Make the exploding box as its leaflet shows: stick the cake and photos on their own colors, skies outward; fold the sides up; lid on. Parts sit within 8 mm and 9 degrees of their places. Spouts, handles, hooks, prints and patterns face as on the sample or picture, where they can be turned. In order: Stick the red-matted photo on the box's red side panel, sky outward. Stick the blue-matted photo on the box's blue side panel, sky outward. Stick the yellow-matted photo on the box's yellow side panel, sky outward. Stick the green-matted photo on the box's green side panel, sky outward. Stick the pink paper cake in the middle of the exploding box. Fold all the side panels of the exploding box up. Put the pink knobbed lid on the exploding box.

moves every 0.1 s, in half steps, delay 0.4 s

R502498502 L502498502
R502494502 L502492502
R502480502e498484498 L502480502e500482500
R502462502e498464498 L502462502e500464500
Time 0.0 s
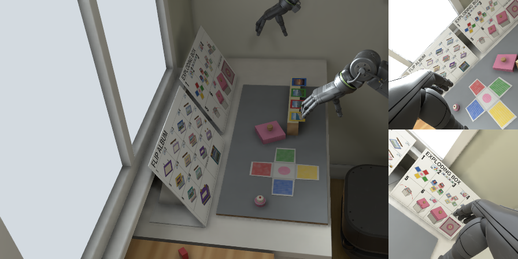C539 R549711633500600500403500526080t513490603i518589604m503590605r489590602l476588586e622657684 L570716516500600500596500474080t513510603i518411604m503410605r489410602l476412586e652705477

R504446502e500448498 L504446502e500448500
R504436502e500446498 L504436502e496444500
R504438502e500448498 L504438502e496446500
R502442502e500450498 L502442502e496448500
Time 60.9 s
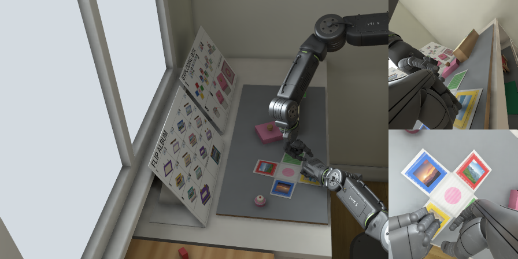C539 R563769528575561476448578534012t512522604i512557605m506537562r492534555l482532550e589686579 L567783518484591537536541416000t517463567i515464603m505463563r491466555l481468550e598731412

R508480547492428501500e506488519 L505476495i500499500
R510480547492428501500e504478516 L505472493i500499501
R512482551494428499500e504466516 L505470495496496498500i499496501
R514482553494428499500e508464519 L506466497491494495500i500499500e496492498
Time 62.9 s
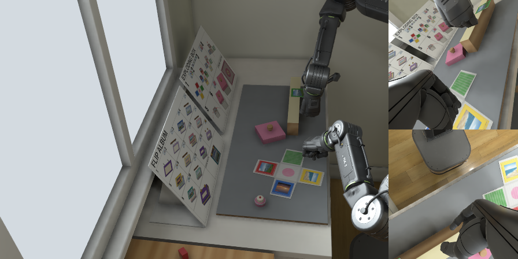C539 R576759581486560579506580440013t512521605i513557605m506537562r492534555l482532550e608668610 L570769525495600504568506427000t517463567i515459605m505463563r491466555l481468550e587733431

R539504570506428501500e654544556 L503506524516484518500e522520511
R537504572506428501500e660540541 L502504520514486516500e526522519
R529518571506434503500e636532522 L500504516512488515500
R516538567506444503500e598530508 L502502514510492513500
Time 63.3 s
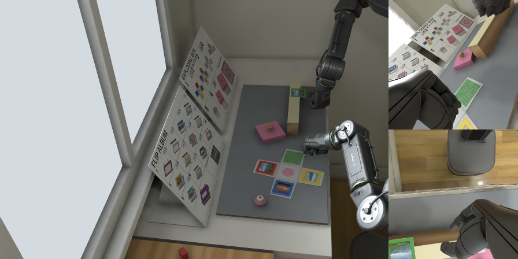C539 R581759591453558567530582451013t512521605i513558605m506537562r492534555l482532550e625673623 L569770531482598512575522438000t517463567i515459605m505463563r491466555l481468550e592738435

R502546548506462501500e549526502 L501502510509494509500
R493544529504480500500 L501502508507496507500
R491528511
R496514502
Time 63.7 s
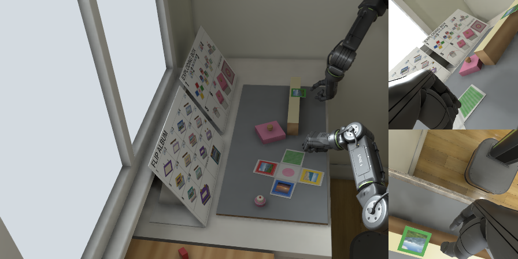C539 R586761603429556542547583470013t512521605i513558605m506537562r492534555l482532550e652681632 L569771535471594519577534447000t517463567i515459605m505463563r491466555l481468550e597742438

hold
L502498498
hold
hold
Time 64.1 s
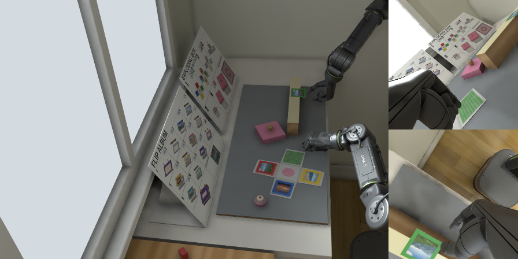C539 R585769610422555531551584480013t512521605i513558605m506537562r492534555l482532550e657684632 L568771537466592521577540451000t517463567i515459605m505463563r491466555l481468550e599744440

hold
R500498496
R499498494
hold
R500498496
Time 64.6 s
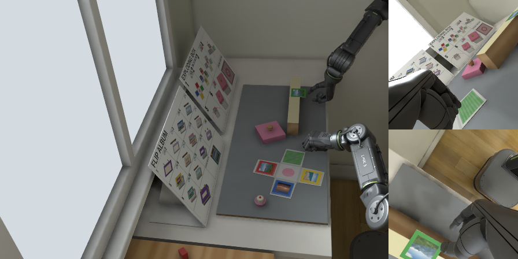C539 R585769610422555531551584480013t512521605i513558605m506537562r492534555l482532550e657684632 L569771537466591521577541451000t517463567i515459605m505463563r491466555l481468550e599744440

hold
hold
R492500501t500505500i500497500
R483502506t500506500i500495500
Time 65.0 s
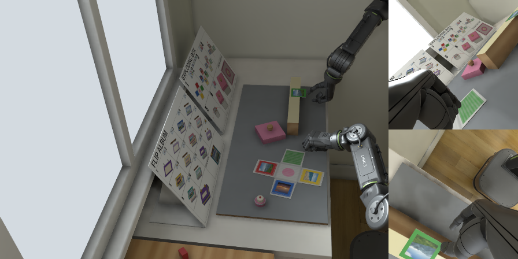C539 R585769610422555531551584480013t512521605i513558605m506537562r492534555l482532550e656685632 L569771537466591521577541451000t517463567i515459605m505463563r491466555l481468550e599744440

R473502509t500506500
R469500512t500506500i500495500
R473500509500498502500t500505500i500495500
R477498509t500505500i501495500
Rt500506500i501495500
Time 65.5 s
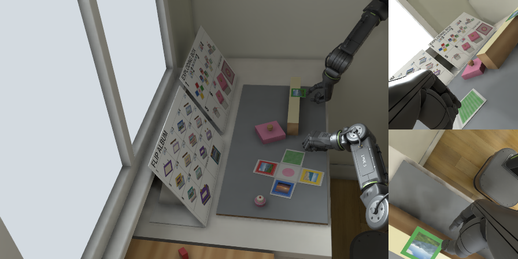C539 R583770610422555531551584480007t512525605i513554605m506537562r492534555l482532550e655685632 L569771537466591521577541451000t517463567i515459605m505463563r491466555l481468550e599744440

R494496501500500500500t500506500i501495500
Rt500503500i500495500
Rt500503499
Rt501507497i501494497m500500499
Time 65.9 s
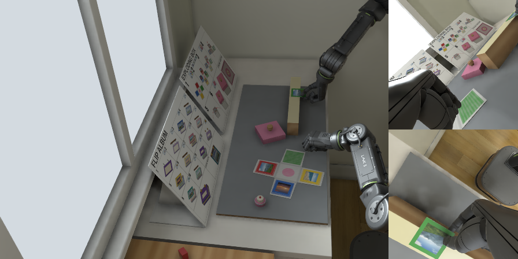C539 R578770612422554531550584480000t513531605i513549605m506537562r492534555l482532550e652685632 L568771537466591521577541451000t517463567i515459605m505463563r491466555l481468550e599744440

Rt501510496i501492496m500500497r500500497l501500498
Rt501510496i501495497
Rt501510497i501494498m500500497
R502500498i501493498m500500497r500500498l501500498
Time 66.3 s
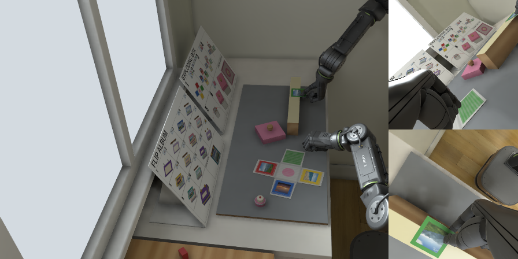C539 R578769612422554531550584480000t512533605i514546606m506537562r492534555l482532550e652685632 L569771537466591521577541451000t517463567i515459605m505463563r491466555l481468550e599744440

Rr500500498
hold
Rm500500497r500500498l500500498
hold
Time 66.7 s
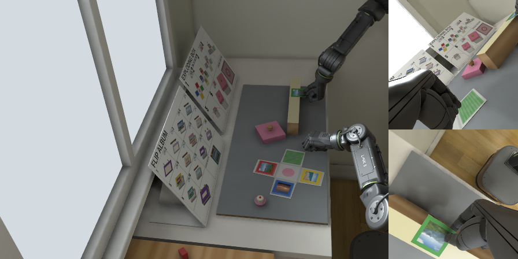C539 R577769613422554531550584480000t513535604i514545605m506537559r492534552l482533548e651685632 L568771537466591521577541451000t517463567i515459605m505463563r491466555l481468550e599744440

R500500498500500498500
R500494500498500486500
R498488500495500474500
R496484502494500465500
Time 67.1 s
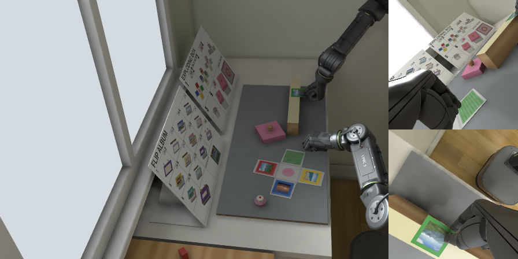C539 R577769613422554531550584480000t513535605i514544605m506537556r492533550l483533546e651685632 L569771537466591521577541451000t517463567i515459605m505463563r491466555l481468550e599744440

R496480502491500461500
R494480503491500461500
R495480505491500461500
R494480503491500463500
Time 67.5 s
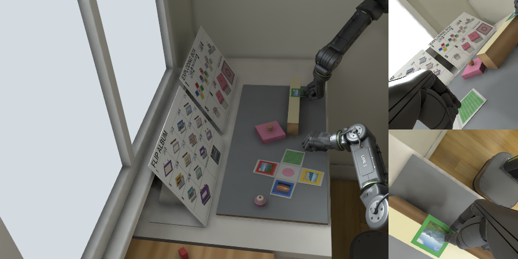C539 R577769613427562530558579479000t512536604i514545605m506537554r492533550l482533545e650684631 L568771537466591521577540451000t517463567i515459605m505463563r491466555l481468550e599744440

R494480503492500465500
R494480501495500472500
R496480502496500482500
R496478502499500494500e490488497
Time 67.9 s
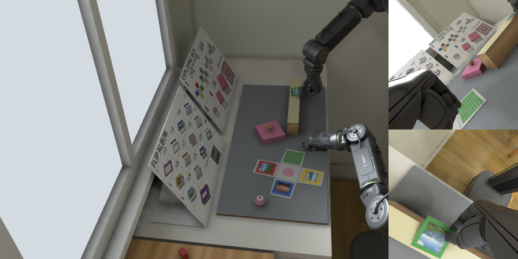C539 R577766614444579526575562475000t512536604i514545605m506537554r492533550l482533545e643682630 L569771537466591521577541451000t517463567i515459605m505463563r491466555l481468550e599744440

R496478502503500506500e502484502
R498478500504500516500e523488507
R500478500507500525500e538492512
R502478500508500533500
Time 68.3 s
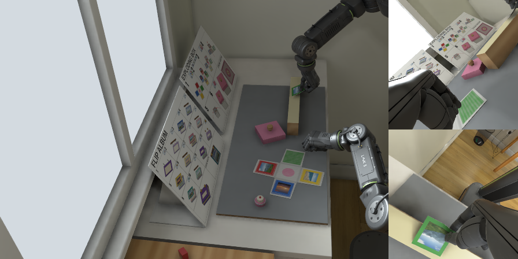C539 R576763614457587523583548473000t512536604i514545605m506537554r492533550l482533545e637681628 L568771537466591521577540451000t517463567i515459605m505463563r491466555l481468550e599744440

R502480498508500535500
R502486496505500526500
R502492496
hold
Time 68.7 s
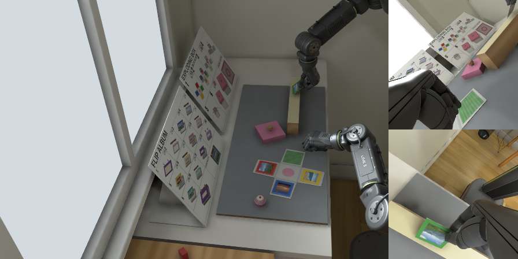C539 R575759615448582525578557475000t512536604i514545605m506537554r492533550l482533545e640678629 L568771537466591521577540451000t517463567i515459605m505463563r491466555l481468550e599744440

hold
hold
R496498480500508502500
R489498461500518502500
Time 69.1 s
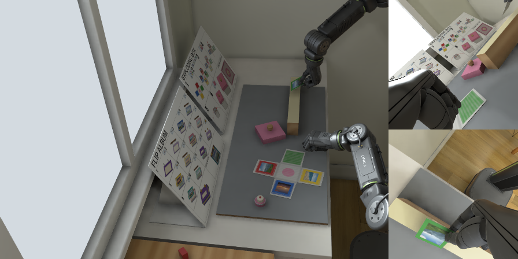C539 R575757615437573527569568476000t512536604i514545605m506537554r492533550l482533545e646678631 L569771537466591521577541451000t517463567i515459605m505463563r491466555l481468550e599744440

R478498432502530502500t502507498r500501499l500501500
R469498407502542500500i501493498
R460498384504554500500m500500501l500501500
R453498367504564502500r500501500l500501500e368504442
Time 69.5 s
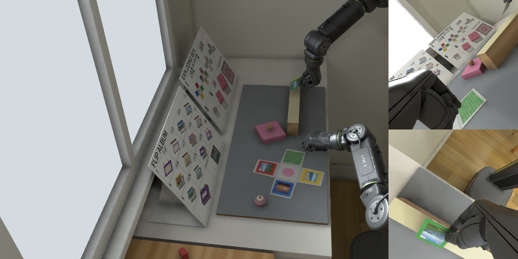C539 R575757613438573529568569475000t512536604i514545605m506537554r492533550l482533545e646678631 L569771537466591521577541451000t517463567i515459605m505463563r491466555l481468550e599744440

R451500359504568502500e355490421
R451502359502570504500e357480405
R454506369504570502500e372484395
R457512378504570502500e388490391
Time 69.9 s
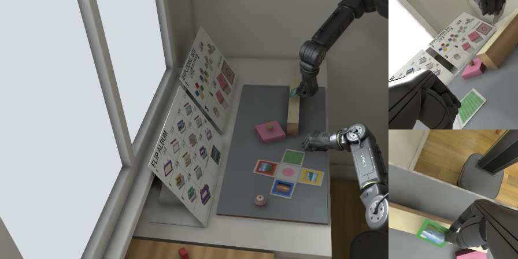C539 R569757598448572546559569459000t512536605i514545606m506537555r492534549l482534545e632679627 L568771537466591521577541451000t517463567i515459605m505463563r491466555l481468550e599744440

R461520392504570502500e411504394
R464526404502570502500e427514398
R467532415502570502500e442518404
R470536423502570500500e453530409
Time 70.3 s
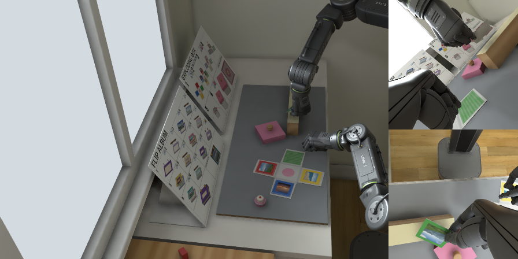C539 R561758575471570565537571440000t512536605i514545606m506537555r492535549l482534545e608677611 L568771537466591521577541451000t517463567i515459605m505463563r491466555l481468550e599744440

R472542433502568500500e461540414
R474544439502568500500
R477542446504564502500
R480538452504558502500
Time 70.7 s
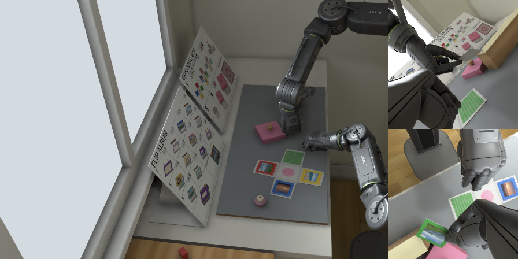C539 R556763558501568573509573432000t512536605i514545606m506537555r492535549l482534545e594679592 L568771537466591521577541451000t517463567i515459605m505463563r491466555l481468550e600744440

R485530463502544500500
R491520475500530500500
R497512488500516500500
hold
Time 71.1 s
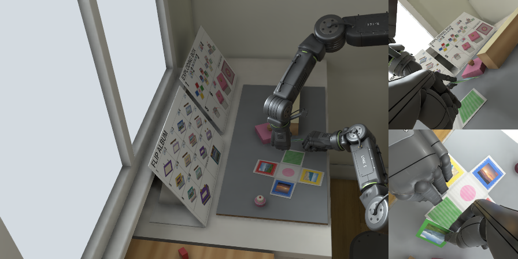C539 R552770547531566568482575436000t512536605i514545606m506537555r492535549l482534545e588686578 L568771537466591522577541451000t517463567i515459605m505463563r491466555l481468550e599744440

R502500500500502502500
hold
hold
R502504502505504507500 L487506510
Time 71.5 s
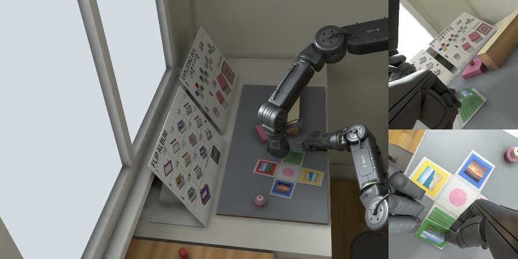C539 R551774543543565562471575441000t512536605i514545606m506537555r492535549l482534545e588692571 L568771537466591522577541451000t517463567i515459605m505463563r491466555l481468550e599744440

R502512502508508513500 L470512520500498500500
R502520502510510515500 L452522532
R500526500508508513500 L444530537
R500528496505506509500 L455538528
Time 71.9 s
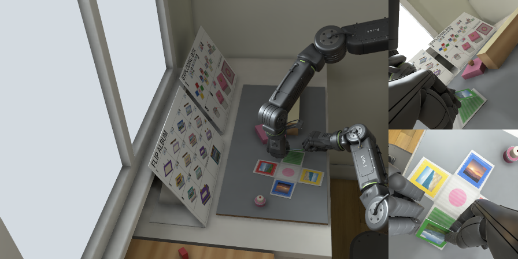C539 R551774542543566562470575441000t512536605i514545606m506537555r492535549l482534545e588692571 L568771537466591522577541451000t517463567i515459605m505463563r491466555l481468550e599744440

R499526492 L474544515e496498519
R501516494 L493542505e503500510
R502506496 L500536502e505502505
L502524500
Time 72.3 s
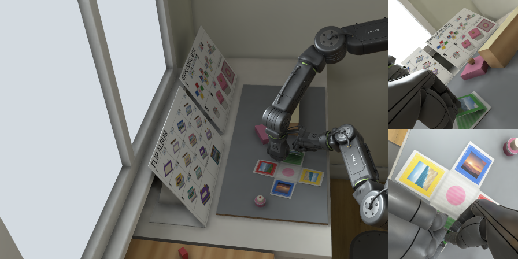C539 R551778543541566563461575447000t512536605i514545606m506537555r492535549l482534545e588692571 L560776542466591521577540451000t517463567i515459605m505463563r491466555l481468550e597744445

R502496500 Li500501500r500499501
Rt502504499
Li500502499
Li500503499
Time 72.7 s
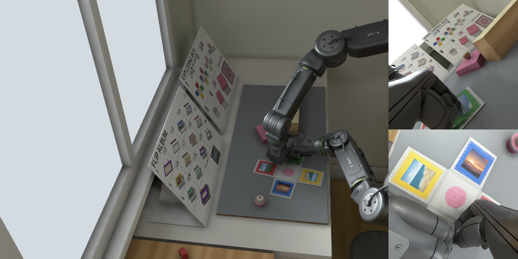C539 R550781542541566563460575448000t512537604i514546606m506537555r492535549l482534545e588695568 L558782544465591521577541451000t517463567i515459605m505463563r491467555l481468550e598744447

L500508500500500498500
Li500502499
R502494500t501502499i501493498 Li500504499
R504488502t500501500i500498500 Lr500500501
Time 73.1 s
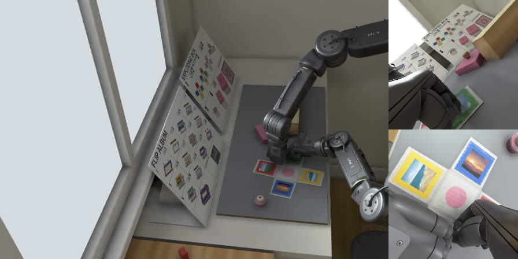C539 R550781542541566563460575448000t512538604i513547606m506537555r492535549l482534545e588695569 L558783544465591522577541452000t517463567i514458605m505463563r492466555l481468550e598745447

R507480505t500499500i500501500
R507476507t500497500
R507476507t501495501i500499499 Li501505498
R505478505i500497499
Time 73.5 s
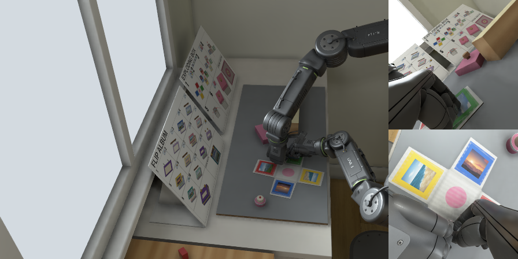C539 R550781542541566563460575448000t512538604i513548607m506537555r492535549l482534545e588695569 L558783544465591522577541452000t517463567i514458605m505463563r492466555l481468550e598745447

R504478503t502487502i500497498m500500501r500500501l500500501e497480504
R504478503t502481502i500496497m500500504l500499503 Li501506498
R504478503t503477502i501493496r500500502l500499503
R504480502t504474503i501490495m500500504l500499503 Li501507498
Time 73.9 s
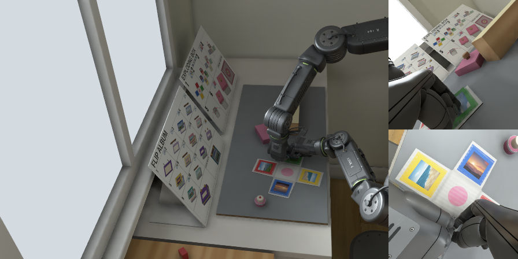C539 R551778543541566563460575448000t511541603i512557608m506537555r492535549l482534545e588692571 L558783544465591522577541452000t517463567i514458605m505463563r492466556l481468550e598745447

R504482500t506477503i502487496m500499503r500500502l501499502
R500484498t506486502i502484496m499500503l501499502 Lr500500499
R498486496t502497501i502481496r500500502l500500502
R498488496t499508500i502479495l500500501
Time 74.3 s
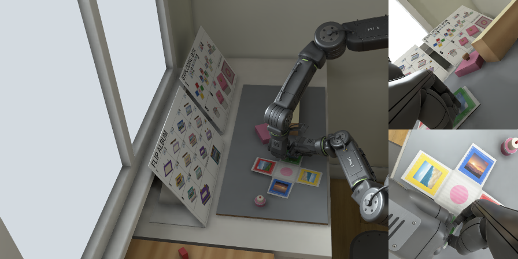C539 R552775544541566563460575448005t509532602i512563606m506537559r492535551l482533547e587689572 L558782544464591522577542451000t517463567i514458605m505464562r492466556l481468550e598745448

R498486496t498512500i503478495r500500502
R498486496i503477494
R498486496t499507500i503476494
R500486496i503476493r500499501
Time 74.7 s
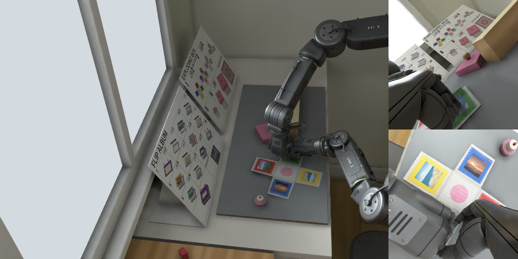C539 R552773544541566563460575448023t515514605i512564606m505537562r492535553l482532550e587688573 L558782544465591522577541452000t517463567i515460604m505463563r492466555l481468550e598744447

R500484498t500505499i504475493
Ri504475492
Rt500504499
Ri501486496
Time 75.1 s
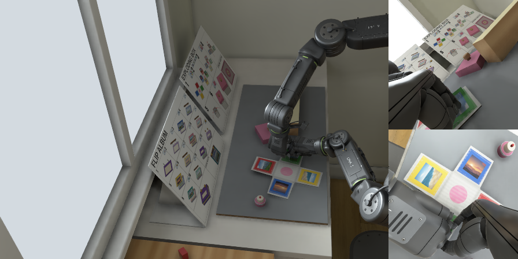C539 R552772543541566563460575448012t512524605i512560606m505537562r492535554l482532550e587688573 L558782544465591522577541452000t517463567i514460604m505463563r492466555l481468550e598744447

Rt500499500i499501500
Ri498507503
Ri498510503
R498498496t500495500i497516504 L498506498i500501499
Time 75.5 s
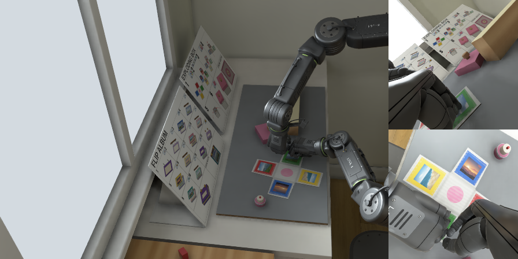C539 R551770543540566563460575448000t512528604i515538600m505537562r492534555l482532550e587686573 L558783544465591522577541452000t517463567i515463604m505464562r492466555l481468550e598744447

R488488487498500500500t500490500i497523503 L494502497498504500500
R476474471492498503500t500485500i498527501 L494496497i499498501
R464462450481496510500t500482500i499521500 L496488497500504500500i499497501
R455458429468492518500t500485500i500513500 L498480498500502500500
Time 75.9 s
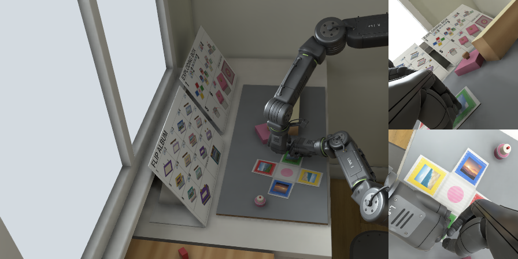C539 R551770543541566563460575448001t512527604i514544602m505537562r492534555l482532550e587686573 L558783544465591522577541452000t517463567i515463604m505464562r492466555l481468550e598744447

R451456411455490524500i501505501e500490500 L502474498i500499500
R450462403447488529500e503500506 L506466497
R445474398441486531500e502514500 L509458495
R443488398440486534500e504536498 L520452479498502496500i499497501
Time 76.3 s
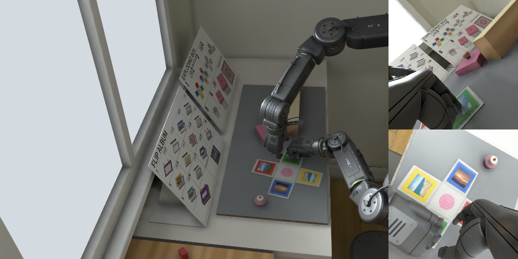C539 R546766537537571559458570442032t512510605i512573605m505537562r492534555l482532550e587686571 L557782543466591523576541450000t517463567i515462604m505463563r492466555l481468550e597744447

R441504398440486534500 L532454452490506487500
R444514404441488531500 L549462420481512478500i500499501
R447520414447488529500 L561474392472518469500i500499500e477458408
R455520429455490526500 L567484373469520463500i500499500e477446394
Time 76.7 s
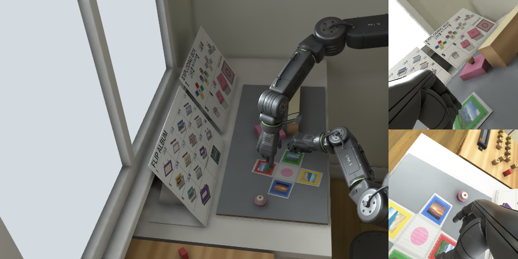C539 R536761519521591535455541421040t512503604i513576606m505537562r492534555l482532550e587685571 L558776543466591522576541450000t517463567i515462604m505463563r492466555l481468550e596743445

R467516448466494520500e515568462 L562490362469522463500
R480512466478496515500 L549494353474522469500i500501500
L530498347483522476500
L511502343490520483500i500501500
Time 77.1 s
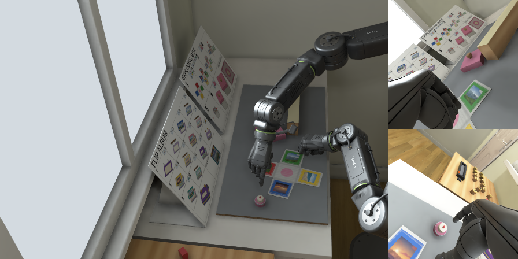C539 R526763501503600504458505409040t512503604i513576606m505537562r492534555l482532550e588696567 L567770528480597514577524440000t517463567i515461604m505463563r492466555l481468550e593739434

L497504343495518491500i500499500
L490504350499518494500
L487504365502516496500
L488502389502512498500
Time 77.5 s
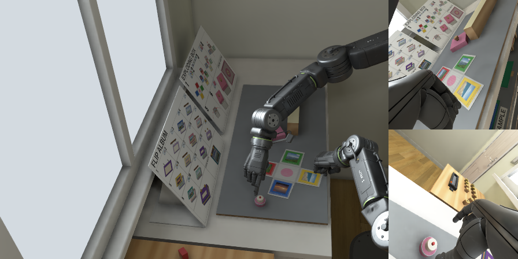C539 R522765495496599491460490409040t512503604i513576606m505537562r492534555l482532550e590705562 L575769502498600503570503429000t517463567i515461604m505463563r492466555l481468550e593726412

L492500416500508498500
L495500446500506500500i500499501
L499500474
hold
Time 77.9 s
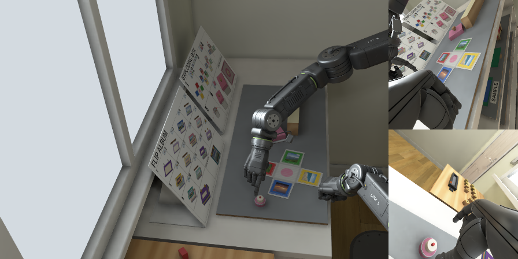C539 R522765495495599491460490409040t512503604i513576606m505537562r492534555l482532550e590705562 L574770477502600502562500422000t517463567i515462604m505463563r492466555l481468550e601704390

Li499499500
hold
hold
hold
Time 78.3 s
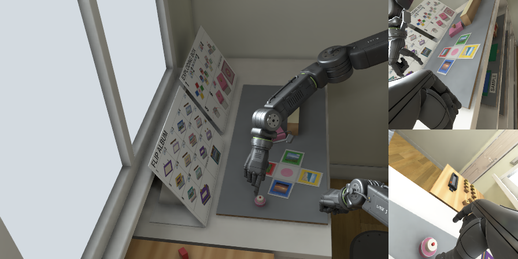C539 R522765495495599491460490409040t512503604i513576606m505537562r492534555l482532550e590705562 L572770468502600503560501420000t517463567i515461604m505463563r492466555l481468550e606693384

hold
R504498503 L504500503
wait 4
Rt500498500i501501500m500500503
Rt500495500i503506500m500503517
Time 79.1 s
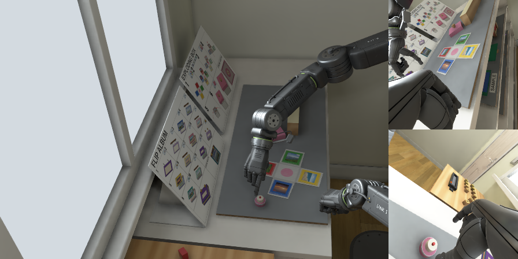C539 R522765495495599491460490409040t512503604i513576606m505537562r492534555l482532550e590705563 L573771468502600502560501420000t517463567i514460604m505463563r492466555l481468550e606693384

Rt500490500i505510500m499518535
Rt501489499i505509499m500539538
Rt501491499i505507499m499543526
Ri503504499m502536509
Rm501520500
Rm501510499
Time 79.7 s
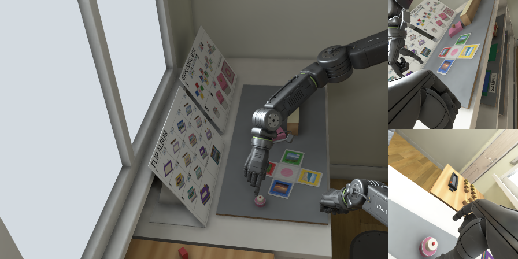C539 R522765495495599491460490409050t512498605i515582606m505539580r492534555l482532550e590705563 L573771468502600502560501420000t517463567i514460604m505463563r492466555l481468550e606693384

hold
Lt500500501
Lt499502512i499486503m500499506r500500502
Lt497515530i499461502m499487523r499498516l500501508
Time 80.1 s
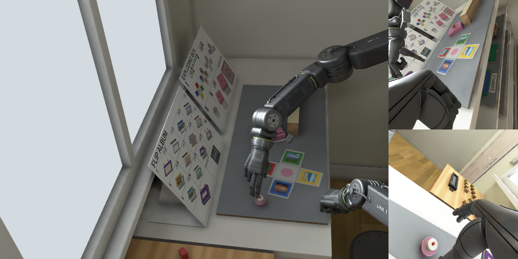C539 R522765495495599491460490409080t513490603i520589604m505586606r492534555l482532550e590705563 L573771468502600502560501420000t517463567i514460604m505463563r492466555l481468550e606693384

Lt497540534i500440491m498454534r498472539l498490529
Lt495561515i504444483m498435523r497440536l495457537
Lt497554496m499439504r499426515l493432516
Lt498533486m500464493l495439494
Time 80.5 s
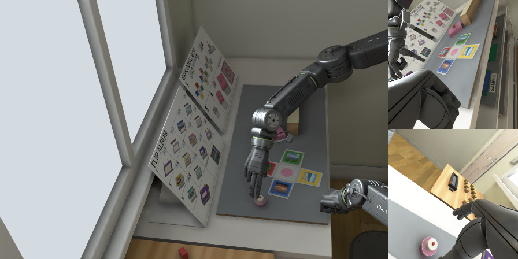C539 R522765495495599491460490409080t513489603i520589604m505590605r492534555l482532550e590705563 L573771468502600502560501420000t517463574i514453606m505463566r492466556l481468550e606693384

Lt500513490i502496496
Lr500493495l500490491
Rt500508501i500496501m500496500 Lt501502498l500494493
R504502502t500514501i500491501m500490500 Ll500496495
